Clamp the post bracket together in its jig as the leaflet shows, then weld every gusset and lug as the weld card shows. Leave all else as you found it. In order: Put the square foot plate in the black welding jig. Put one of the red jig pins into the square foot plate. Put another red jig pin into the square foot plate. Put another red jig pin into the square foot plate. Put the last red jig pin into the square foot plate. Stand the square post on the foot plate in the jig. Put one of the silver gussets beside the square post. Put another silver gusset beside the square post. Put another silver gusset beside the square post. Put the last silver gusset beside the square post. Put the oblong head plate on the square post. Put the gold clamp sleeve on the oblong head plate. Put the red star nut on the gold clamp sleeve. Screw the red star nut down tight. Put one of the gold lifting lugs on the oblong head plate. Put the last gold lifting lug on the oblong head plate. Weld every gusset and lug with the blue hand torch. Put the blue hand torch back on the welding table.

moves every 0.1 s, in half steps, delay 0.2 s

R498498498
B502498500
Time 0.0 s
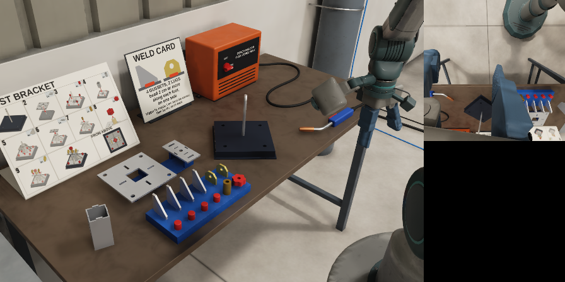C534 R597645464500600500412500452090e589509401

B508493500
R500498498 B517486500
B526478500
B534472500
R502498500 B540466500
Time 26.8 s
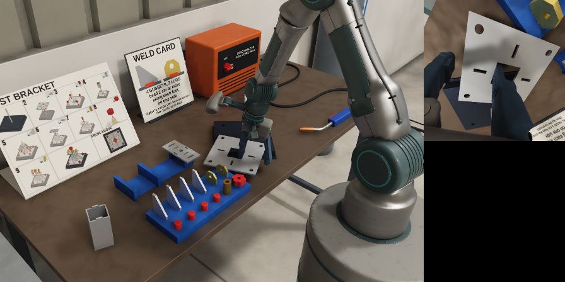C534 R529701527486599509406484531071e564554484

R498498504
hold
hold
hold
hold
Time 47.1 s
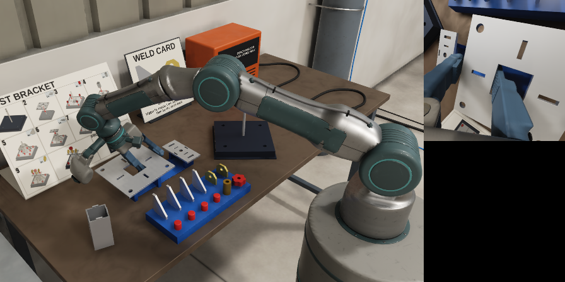C534 R454697503547587515437545436058e508604464

R502488498
hold
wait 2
R502486498
R502480500496500504500
R508474504
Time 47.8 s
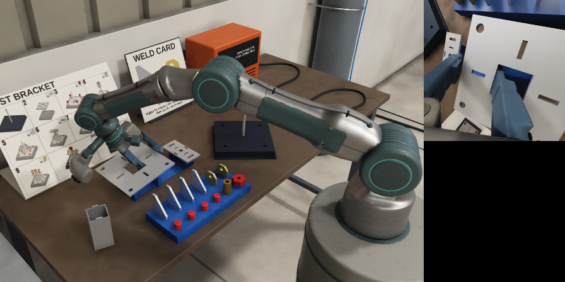C534 R454695503548586517438547437058e507604463

R517468509498504502500
R531462516498508502500
R543460525498510502500
R554458533498514504500
R562460538498516504500
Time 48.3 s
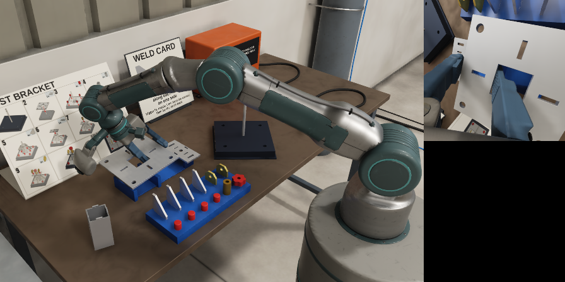C534 R457691505548586515437546438058e510599465

R568460542498516502500
R570460542498516502500
R568458540498516502500
R568456540498516502500
R568458542498516502500
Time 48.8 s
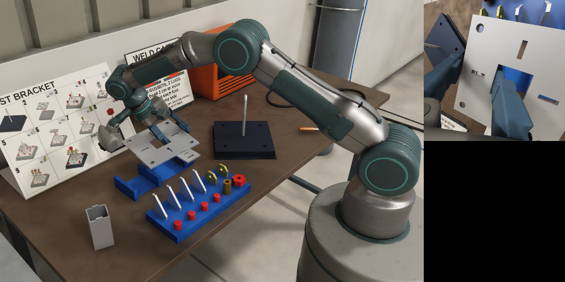C534 R473683516549587508428545447058e519586472

R568460542498518502500
R566458542498518502500
R566458542500516502500
R568458542500516504500
R568458542500516504500
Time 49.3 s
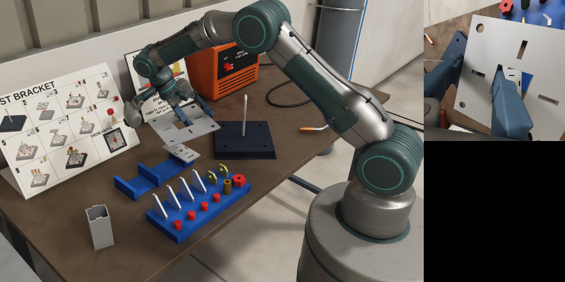C534 R492673528549587498420544459058e530576479

R567458544498516502500
R565460544498516502500
R566460542500516502500
R568458540500516504500
R568458542500516504500
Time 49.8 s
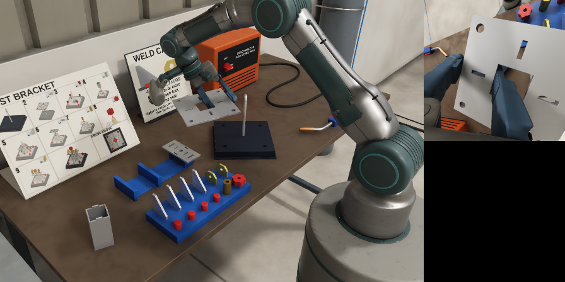C534 R509665539547588491414543471058e541569485

R567458544500516502500
R567462544500516502500
R566466542500516502500
R566474542500516504500
R564486540500516502500
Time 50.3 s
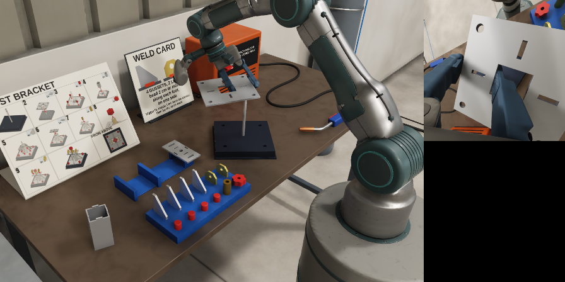C534 R527657551544588484411542484058e552565490

R558500536500514502500
R550510531500512502500
R539516524502508502500
R527518518502506502500
R513512509
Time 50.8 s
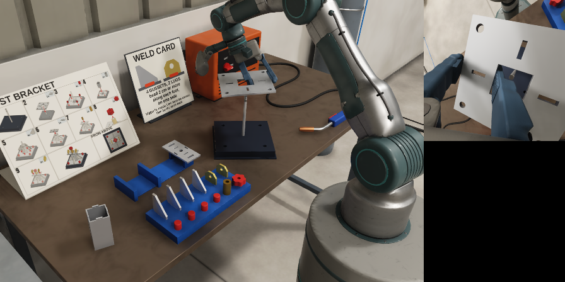C534 R542658560541588478409541496058e560566497

R506504502500502502500
hold
hold
R500490498502500504500
hold
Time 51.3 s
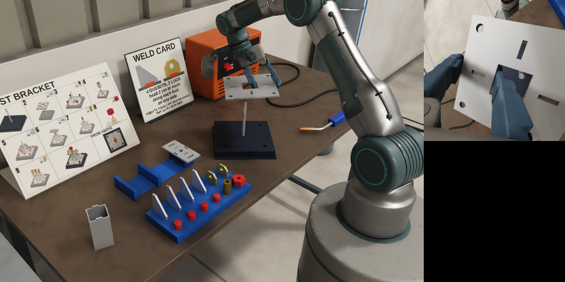C534 R545662562541588477409542498058e561568500

hold
R498492500
hold
hold
hold
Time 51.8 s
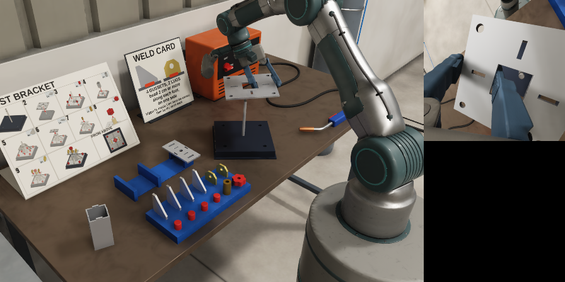C534 R545662562540589477409541499058e562567500

hold
hold
R498492496
hold
R498490498
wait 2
R500492498
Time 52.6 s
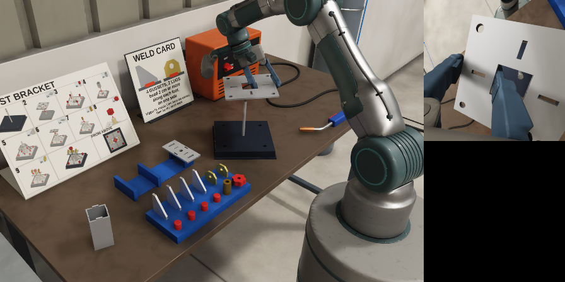C534 R544662562540589477409541499058e561567500

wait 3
R500498498502500504500
R500504498
R500512498500500506500
R500518498500500508500
R500524498500500508500
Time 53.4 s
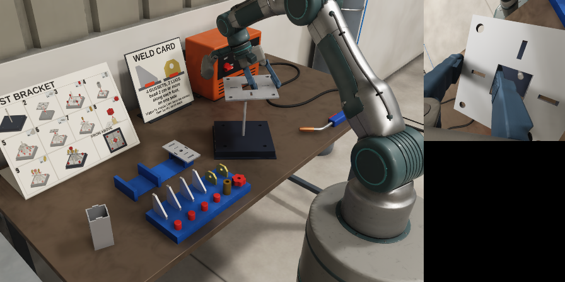C534 R544663562539589478408540499058e562567500

R500524498502500508500
R500528498501500510500
R500532500499500512500
R500536502499500514500
R500538504501500514500
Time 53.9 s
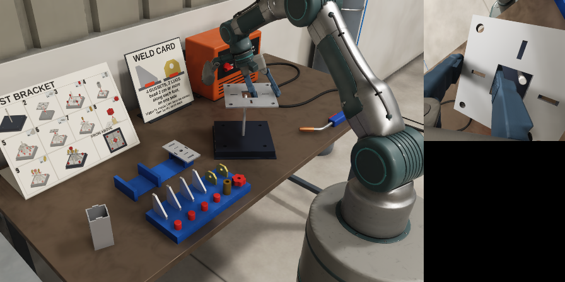C534 R544671562535591478407535499058e562569501

R502538502501500510500
R500538500502500508500
R498538498
R500534498500500504500
R500528498500500504500
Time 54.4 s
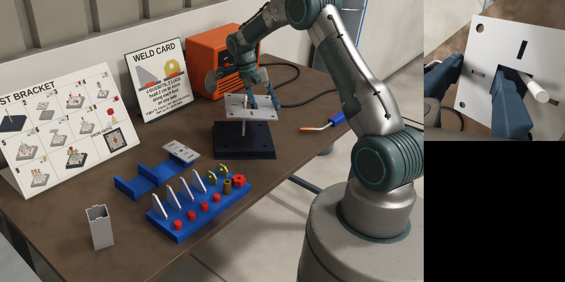C534 R545684563527594478404528499058e563572505

R500524500
R498520500
R498520498
R500520498
R500516498
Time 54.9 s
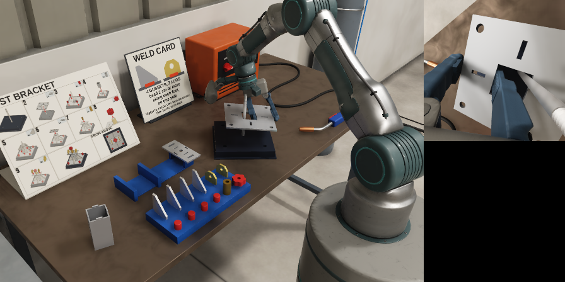C534 R545693563526594477404527499058e562577508

R500508500
R500500498500500502506
R500494498
R502498498502500500510
R502500498502500500504
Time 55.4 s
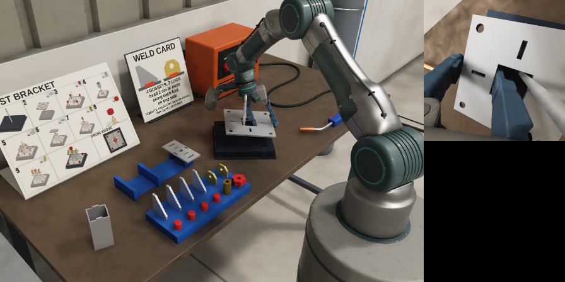C534 R545699563527594477404527499058e561580510

hold
hold
R506496498498498502500
R506496496498498506507
R506496496497498512500
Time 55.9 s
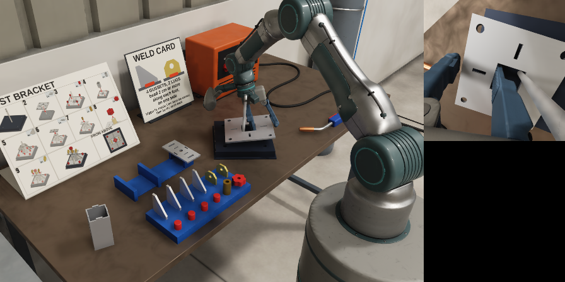C534 R544699563527594478404527500063e560579509

R504496496497500518500
R502496498499500522500
R500496498499498520500
R498496498499498516500
hold
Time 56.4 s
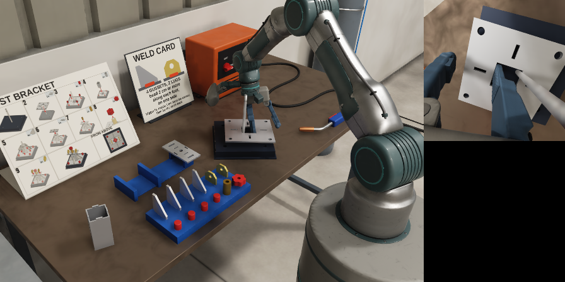C534 R543699563514597478401515500070e564577509

R498500498498500502500
hold
R500498498
hold
hold
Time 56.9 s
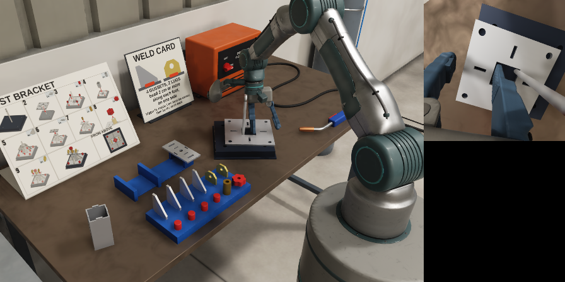C534 R543699563507597477400507499070e566576510

R500494498500500502500
R502490498
R506478500502500504500
R508466498504500508500
R512454493505502512500
R517452481505502512500
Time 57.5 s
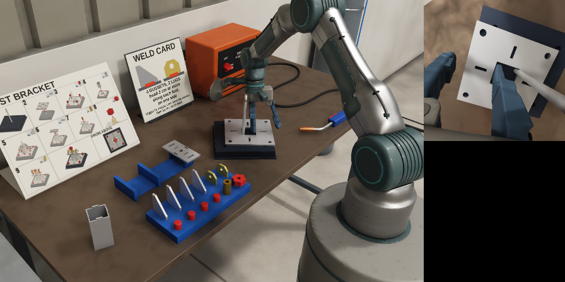C534 R543698563507597477400506498070e567575509

R515460455505504510500
R506474430504508508460
R498486408504510504500
R490492395506510500500
R481494389506512496500
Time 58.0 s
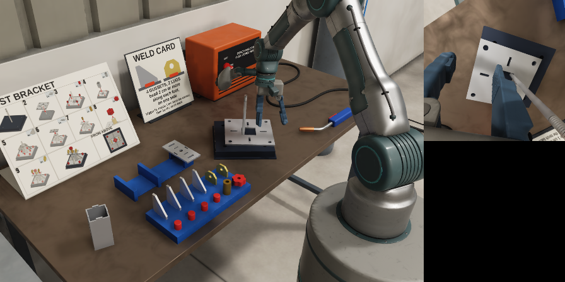C534 R546688555496598482400496502069e574562499

R471492390506512496500
R462490396504512496500
R456488397504512498500
R452488399504512498500
R452486397506512498500
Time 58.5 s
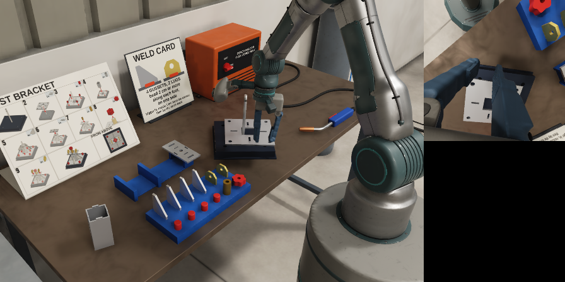C534 R540687528496599488401497512030e572549482

R452486399504512498500
R450488401504512498500
R444496406504512498500
R437502410504512498500
R431508416504512498500
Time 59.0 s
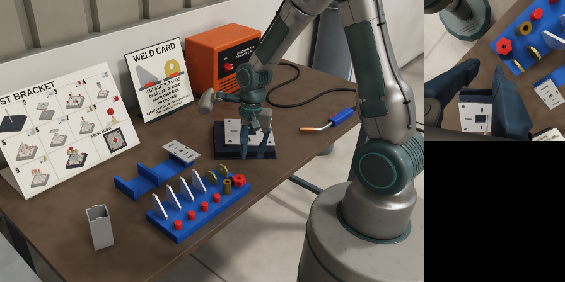C534 R527684502497600494403498523030e568543465

R426514423504512498500
R430522434502510498500
R441526446502508498500
R462528466
R481530481500502500500
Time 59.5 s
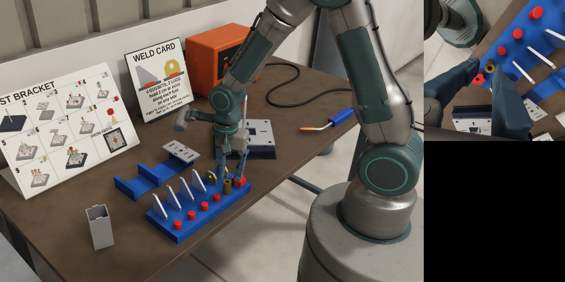C534 R510687481500600499406500533030e558545456

R494524494
R498516500
hold
hold
hold
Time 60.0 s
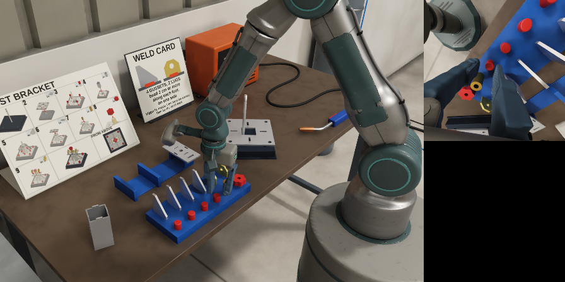C534 R504694476501600500406501535030e549549455

R502498498
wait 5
R504498502
hold
hold
hold
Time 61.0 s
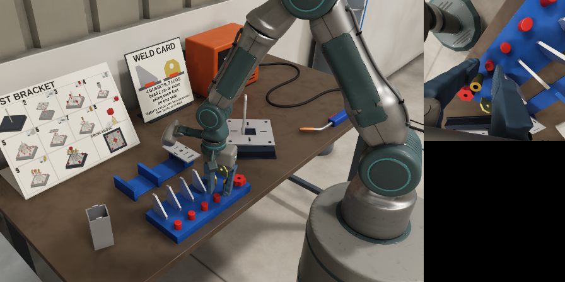C534 R504695476500600500406500535030e549549456

R500508498
R500518498
R502526498
R504526498
R504522498
R504514498
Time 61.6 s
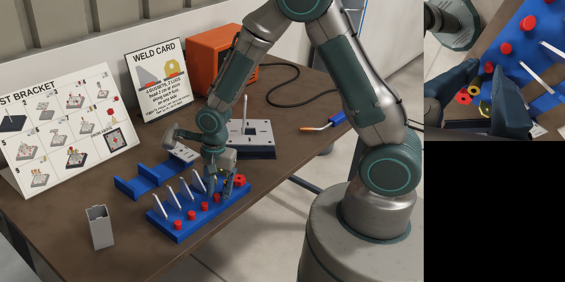C534 R504698476501600500406501535030e546551457

R504504498
hold
hold
R504500498500500500470
hold
hold
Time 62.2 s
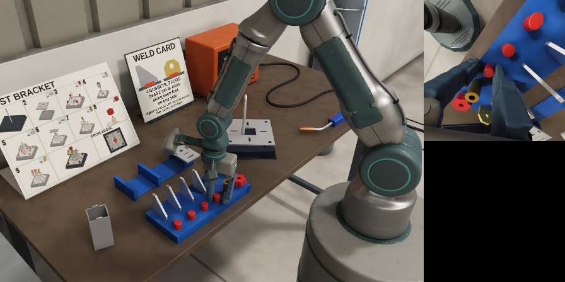C534 R504701476500600500406500535030e544553458

hold
hold
hold
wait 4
R502492498
R502482498
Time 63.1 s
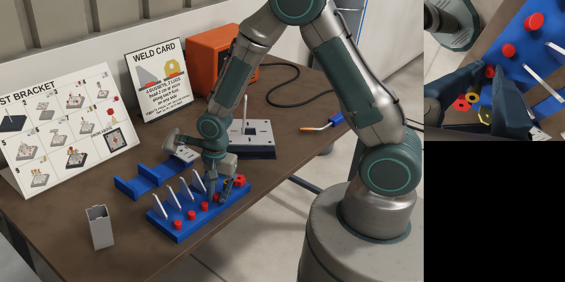C534 R504701476500600500406500535018e544553458

R504460502
R504440506500496500500
R507424520500490500500
R510422537500482500500
R514434561500470500500
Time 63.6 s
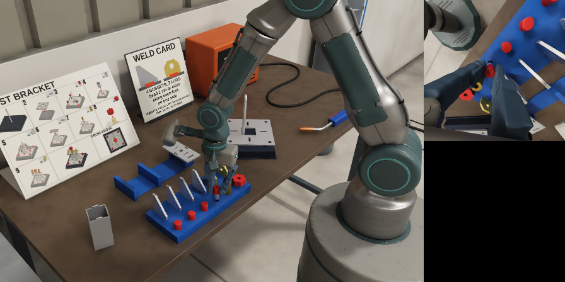C534 R504693477500600500406500533018e549549456

R519456579500460500500
R520480595500452500500
R524498606500446500500
R523506610502444500500
R525508610502444500500
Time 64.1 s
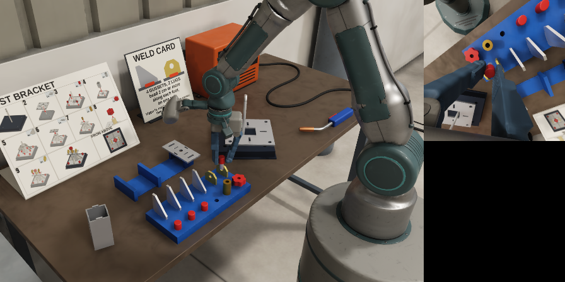C534 R508681496500600499400500500018e560545459

R525508610502442500500
R525508612502442500500
R523506610502444500500
R524506608502446500500
R520510595502450498500
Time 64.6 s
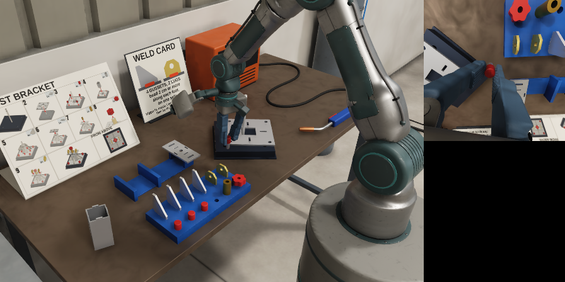C534 R514684525500600499413499451018e560551475

R517514579502458498500
R511518551502474500500
R506522526502486500500
R504520508
R502514500502498500500
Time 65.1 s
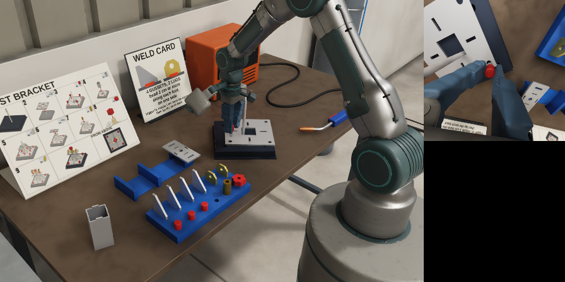C534 R518688546500600499436499424018e559559488

R502506498
hold
hold
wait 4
R500496498
hold
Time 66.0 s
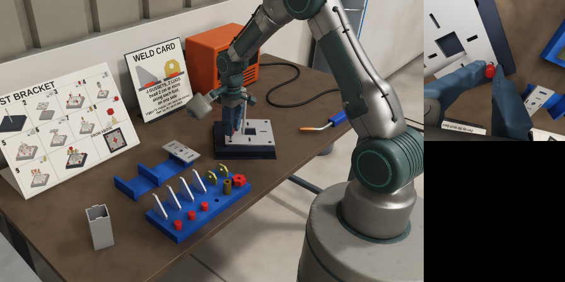C534 R518691546500600500437500422018e558561490

hold
R500498498
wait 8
R502504500498500504500
R500512500496500508500
R500516502496500506500
R500514498
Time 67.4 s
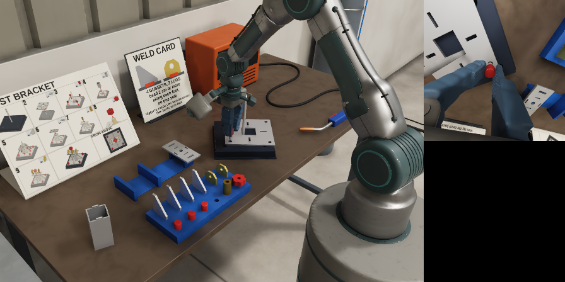C534 R518691546499600500437499422018e558561490

R498508494
R495500488
R491496483
R485496479
R483496479
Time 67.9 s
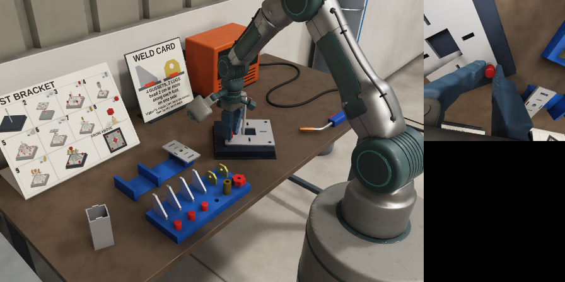C534 R517694546497600498437497422018e558562492

R483496479
R485498481
R487498483
R493500490
R498502496
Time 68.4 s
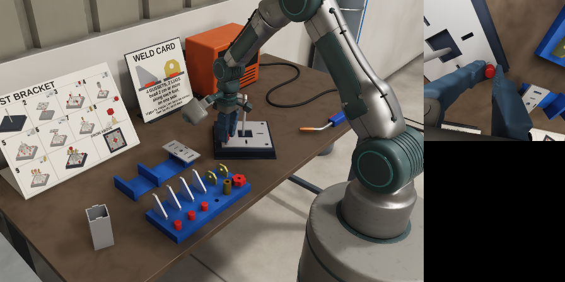C534 R514694542497600498437497422018e556562489

R502510500
R502514500
R504518500
R504518498
R502510498
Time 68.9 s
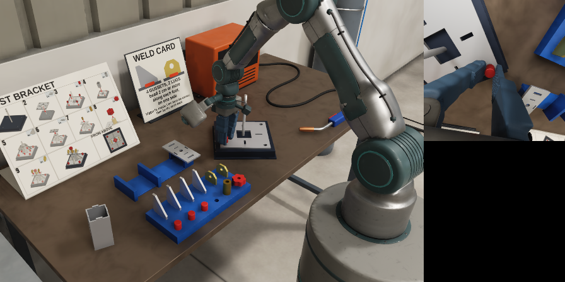C534 R513696541497600498437496422018e555563490

R502502498
hold
hold
R502498498500500500512
hold
hold
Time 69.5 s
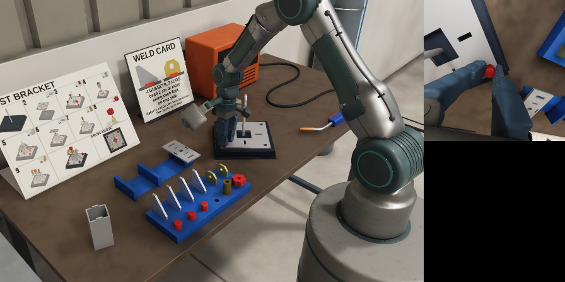C534 R513699541497600498437496422018e554564491

hold
hold
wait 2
R500496496
R498496496
hold
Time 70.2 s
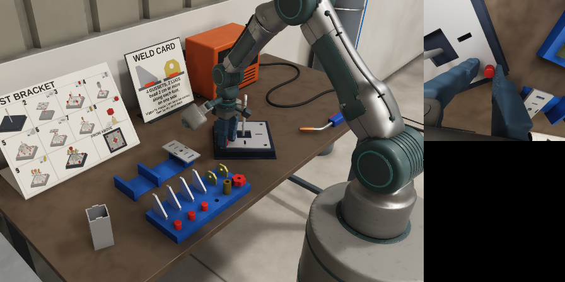C534 R513699541497600498437496422030e554564491

hold
hold
R502488498
R502476496
R501462488500498500500
R498454472500494500500
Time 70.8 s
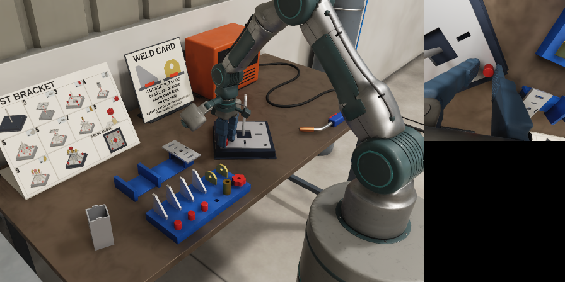C534 R513699541497600498437496422030e554564491

R491460447500486500500
R487472423500480500500
R482486405500476498500
R480492395502476498500
R481496391500474498500
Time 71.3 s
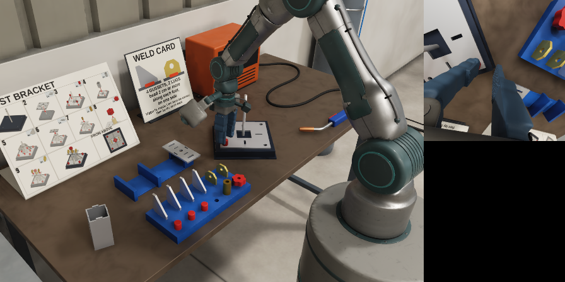C534 R511690533497600498443496418030e556556482

R481496389500474500500
R481496391500474500500
R483496391500472500500
R481496391500472500500
R481496391498474500500
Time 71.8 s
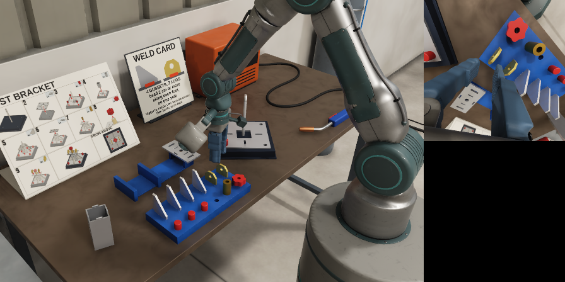C534 R506689506499600499462499407030e554550467

R481496391498474500500
R482498393500474500500
R486504405500478500500
R489510423498482500500
R491518451498488500500
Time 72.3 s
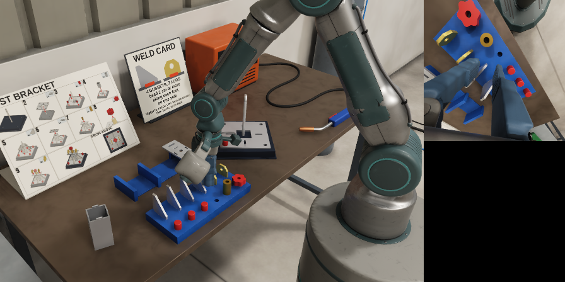C534 R500688478500600500486500401030e552547453

R496524474498494500500
R501522488
R502514496
R502504498
hold
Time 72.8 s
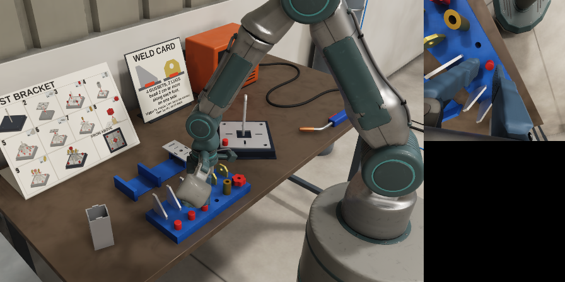C534 R497694463500600500498500400030e547549448

hold
R502498500
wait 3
R502508500500498500500
R502518500
R502526500
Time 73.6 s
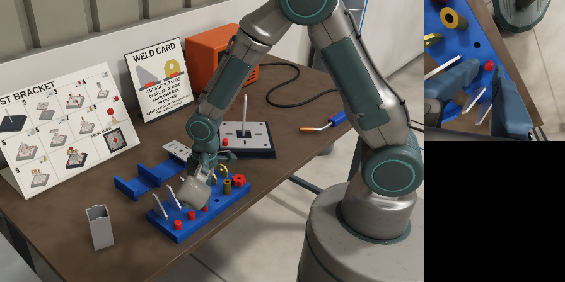C534 R497694463500600500498500400030e546549448

R502528500
R504522502
R504514502
R504504502
hold
